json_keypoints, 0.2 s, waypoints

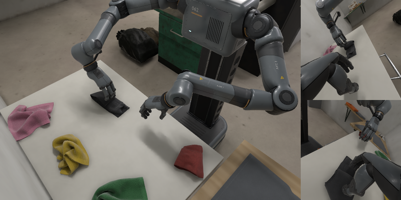R 568 -221 197, 0 -8 -100, -8 99 -8, 55, tips 16 11 124, 27 83 125, 6 83 125, -16 83 121. L 512 59 215, 0 -1 -100, -32 95 -1, 43, tips 17 -17 124, 26 -76 125, 6 -77 125, -15 -77 121. Base. Camera 941 459 953, -47 -47 -74, -71 71 0
{"right": {"points": [568.3, -210.9, 316.9, 570.9, -258.3, 200.4, 564.8, -183.5, 194.2], "thumb": [16.3, 11.1, 123.6], "index": [26.8, 82.8, 124.8], "middle": [5.6, 82.8, 124.5], "ring": [-15.8, 83.1, 120.9]}, "left": {"points": [512.0, 59.8, 334.9, 502.1, 88.7, 214.6, 522.4, 28.9, 215.2], "thumb": [16.6, -16.8, 123.6], "index": [26.2, -76.4, 124.7], "middle": [5.6, -76.7, 124.7], "ring": [-15.2, -76.7, 121.5]}, "base": [0.0, 0.0, 0.000]}

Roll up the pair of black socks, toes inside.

{"right": {"points": [570.9, -241.7, 316.1, 572.2, -273.3, 194.3, 566.8, -197.7, 198.2], "thumb": [16.4, 11.4, 123.5], "index": [26.6, 83.2, 124.8], "middle": [5.6, 82.5, 124.6], "ring": [-15.6, 83.5, 120.9]}, "left": {"points": [512.2, 60.0, 334.8, 502.3, 88.8, 214.5, 522.6, 29.1, 215.1], "thumb": [16.7, -16.6, 123.6], "index": [26.1, -76.6, 124.7], "ring": [-15.1, -76.9, 121.5]}}
